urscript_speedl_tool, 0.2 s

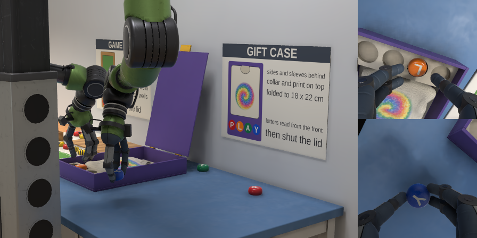R -161 366 1422, 2 99 15, 24 -15 96, 31, tips 0 -25 145, 12 24 147, -12 24 146. L -295 374 1671, 0 100 1, -79 0 61, 43, tips 0 30 145, 12 -30 147, -12 -29 147. Base. Camera 454, 0 16 99, 100 0 0

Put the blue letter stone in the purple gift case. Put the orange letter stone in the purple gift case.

speedl(in_tool([0.030, 0.037, 0.009, 0.00, 0.01, -0.03]), a=5) # right
rq_move(223) # right
set_thumb([0.000, 0.000, 0.000]) # right
set_index([0.000, 0.000, 0.000]) # right
set_middle([0.000, 0.000, 0.000]) # right
speedl(in_tool([-0.013, 0.027, -0.059, 0.00, 0.00, -0.09]), a=5) # left
rq_move(168) # left
set_thumb([0.000, 0.000, 0.000]) # left
set_index([0.000, 0.000, 0.000]) # left
set_middle([0.000, 0.000, 0.000]) # left
set_base([0.000, 0.000, 0.00])
